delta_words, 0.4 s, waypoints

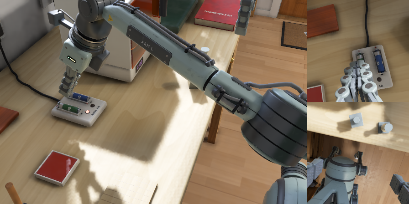R 214 353 668, 0 100 0, 35 0 94, 116. L -185 458 548, -42 89 17, 38 0 93, 0. Camera 1433, 1 67 74, 100 -1 0

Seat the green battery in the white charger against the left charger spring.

R right 0 L right 48 up 47 near 41 tipaway 0 open 55
